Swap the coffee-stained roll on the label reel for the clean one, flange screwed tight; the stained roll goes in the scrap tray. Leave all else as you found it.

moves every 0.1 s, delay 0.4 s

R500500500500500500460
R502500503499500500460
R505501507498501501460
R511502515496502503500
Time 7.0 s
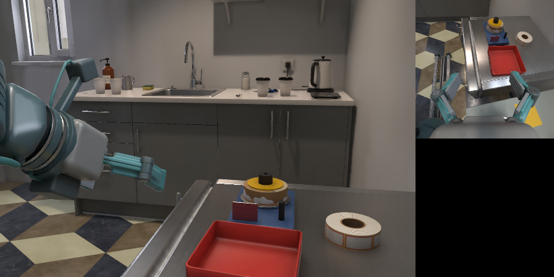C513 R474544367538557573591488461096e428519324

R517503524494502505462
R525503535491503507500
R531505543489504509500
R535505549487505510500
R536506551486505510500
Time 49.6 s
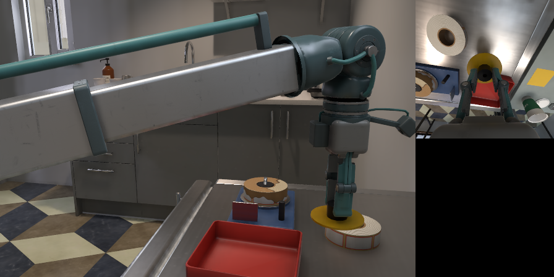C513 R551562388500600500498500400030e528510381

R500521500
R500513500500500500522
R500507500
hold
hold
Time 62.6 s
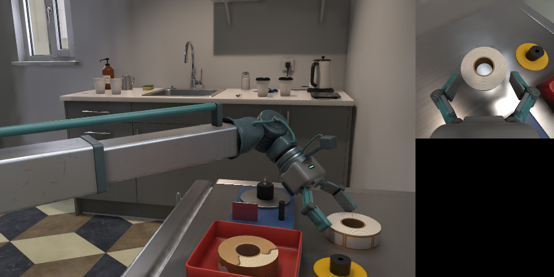C513 R563583417555564446430500429096e511546434

R500500500500500500460
R500500500500500500460
R500500500500500500460
hold
R500500500500500500490
R500500500500500500490
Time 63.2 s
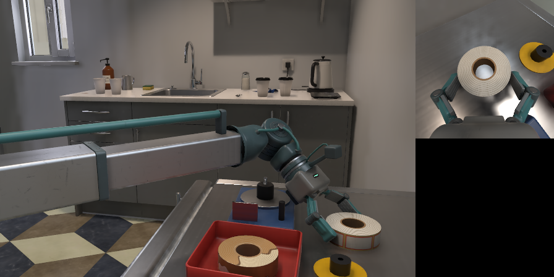C513 R565586415555564446430500429096e513549433

R500500500500500500490
hold
hold
hold
hold
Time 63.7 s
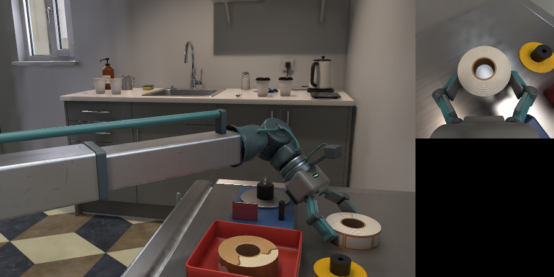C513 R565586415555564446430500429094e513549433

R500497500
R500491500
R500481500
R500471500
R499461501500499500500
R497455503500497500500
R492455507500493500500
R486459513499487500500
R480469517499482500500
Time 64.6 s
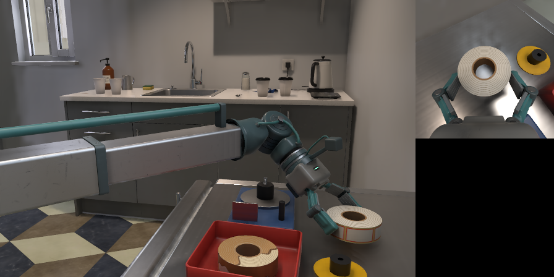C513 R565581415555564446430500429093e513545433

R477478520500479499500
R476487521500478499500
R476493521500478500500
R476495522500477500500
R476496522500477500500
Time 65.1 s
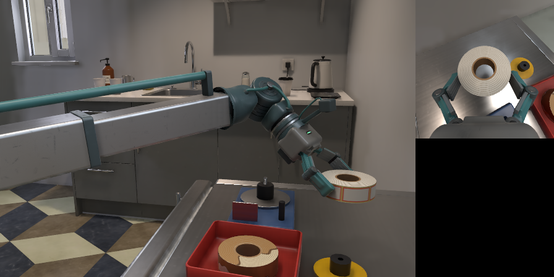C513 R561563419561564454440499420093e506529432

R476496521500477500500
R476496521500478500500
R476496521501478500500
R476496521501477500500
R476496521500477500500
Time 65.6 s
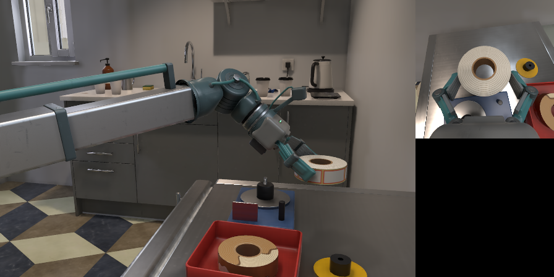C513 R551560428573564476470499405093e489526428

R475496521500477500500
R475497522500477500500
R475500522501478500500
R478508519501481500500
R481518516500484500500
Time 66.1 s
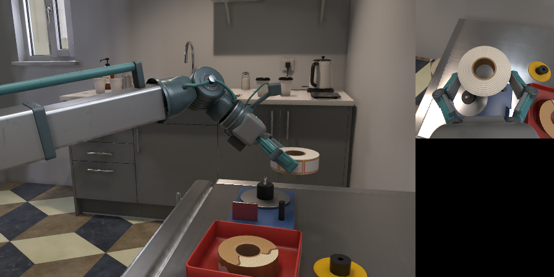C513 R540558437576564502503500400093e477525422

R488527510500490500500
R494531505
R498526501
R499518500500499500500
R500509499
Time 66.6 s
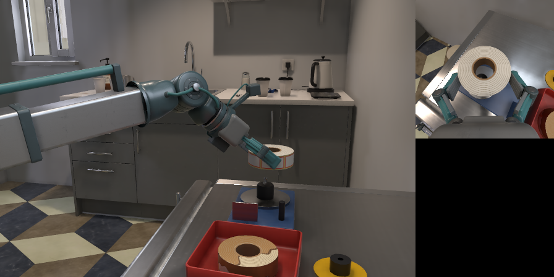C513 R530560446572565525533500406093e469527417

hold
hold
R500500500
hold
hold
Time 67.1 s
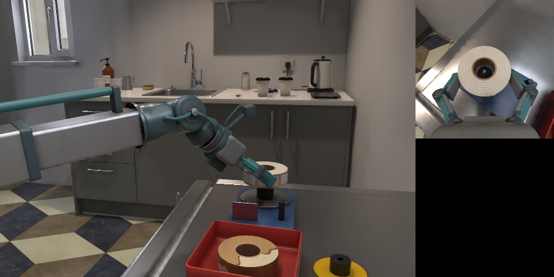C513 R529570447571564529538500407093e468535417

R500503500
R500507501
R500514501
R500519501
R500519500
R500516500
R499511499
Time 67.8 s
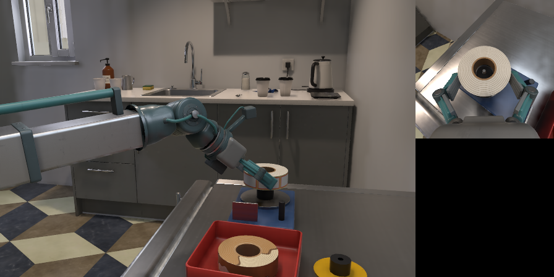C513 R529571447571565529538500407093e468536417

R499509499500500500510
hold
R500502500
hold
hold
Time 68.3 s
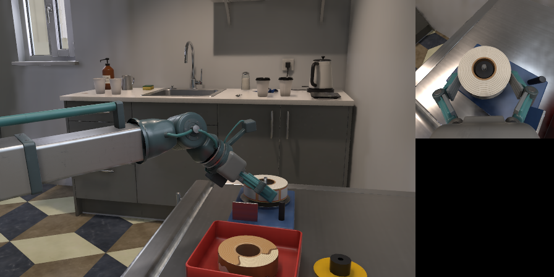C513 R529578448571564529538500407093e468543417

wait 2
R498496499
R496490498
R494477498
R494466497
R497455492500501502500
